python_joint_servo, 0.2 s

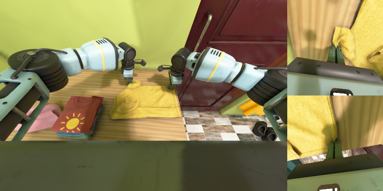R joints 103 31 -89 84 80 -84 -36, 559 -170 15, 0 0 -100, 100 -2 0, 3. L joints 112 11 -104 61 94 -76 -42, 608 84 15, 0 1 -100, -100 2 0, 3. Torso joints 420. Base. Head 0 56. Camera 177 0 486, 56 0 -83, 0 -100 0
right.servo_j([1.797, 0.538, -1.547, 1.463, 1.397, -1.472, -0.623])
right.gripper.move(0.003)
left.servo_j([1.950, 0.197, -1.809, 1.058, 1.637, -1.330, -0.730])
left.gripper.move(0.003)
torso.move(0.420)
base.move(0.000, 0.000, 0.000)
head.move(0.000, 0.976)

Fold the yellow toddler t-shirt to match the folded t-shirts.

right.servo_j([1.796, 0.538, -1.548, 1.462, 1.396, -1.470, -0.624])
right.gripper.move(0.000)
left.servo_j([1.949, 0.198, -1.809, 1.059, 1.635, -1.328, -0.729])
left.gripper.move(0.000)
head.move(0.000, 0.974)
